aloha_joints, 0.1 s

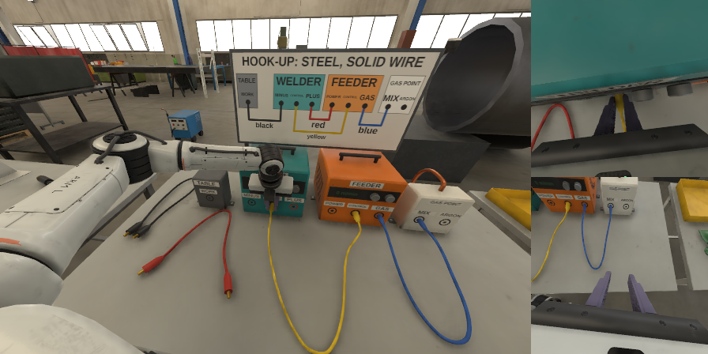R joints 116 99 -93 130 91 -84 22, 389 -399 231, 47 7 -88, 15 -99 0, 40. L joints 90 38 -100 89 71 -74 73, 590 223 68, 32 10 -94, 29 -96 0, 17. Torso joints 360. Base. Head 26 35. Camera 148 38 527, 74 36 -57, 43 -90 0
[1.574, 0.656, -1.744, 1.552, 1.245, -1.289, 1.267, 0.13, 2.027, 1.736, -1.615, 2.265, 1.583, -1.471, 0.392, 0.31, 0.360, 0.000, 0.000, 0.000, 0.446, 0.602]

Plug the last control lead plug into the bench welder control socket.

[1.571, 0.668, -1.747, 1.590, 1.212, -1.282, 1.301, 0.00, 2.027, 1.737, -1.615, 2.265, 1.583, -1.471, 0.391, 0.31, 0.360, 0.000, 0.000, 0.000, 0.446, 0.603]
